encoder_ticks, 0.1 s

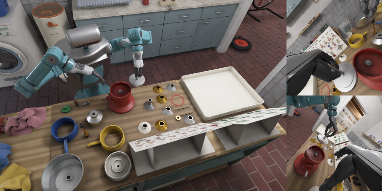R joints 140 39 -63 90 105 -86 13, 558 -121 1095, 11 13 -99, 64 75 17, 96, tips 15 -12 123, 21 106 124, 4 106 125. L joints 144 30 -75 80 92 -93 33, 622 134 1064, -1 0 -100, -94 34 0, 7, tips 16 -36 124, 24 -58 125, 6 -58 126. Torso joints 61. Base. Camera 1196 -290 1767, -47 40 -79, 60 80 4
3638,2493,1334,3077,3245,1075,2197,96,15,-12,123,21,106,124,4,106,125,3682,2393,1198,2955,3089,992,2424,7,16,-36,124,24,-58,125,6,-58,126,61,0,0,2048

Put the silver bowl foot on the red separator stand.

3638,2493,1334,3078,3245,1075,2197,96,15,-12,123,21,106,124,4,106,125,3701,2321,1189,2943,3086,995,2485,0,17,-55,117,22,-50,122,6,-48,121,61,0,0,2048
